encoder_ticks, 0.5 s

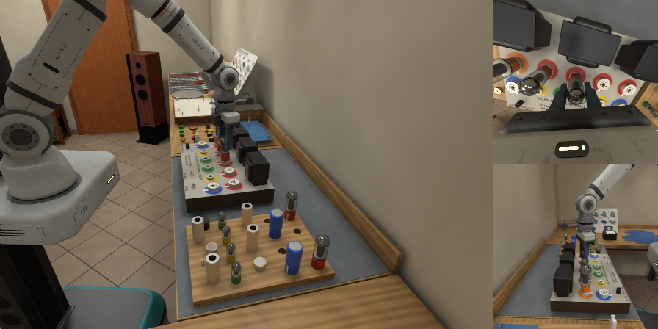R joints -30 31 105 0 44 -4, 514 259 136, 0 0 -100, 56 -83 0, 33. Torso joints 507. Base. Camera 589 -606 532, 0 88 -48, 100 2 3
1709,2402,3242,2046,2548,2003,33,507,0,0,2048

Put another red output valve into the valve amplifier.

1710,2381,3237,2046,2574,2003,41,507,0,0,2048
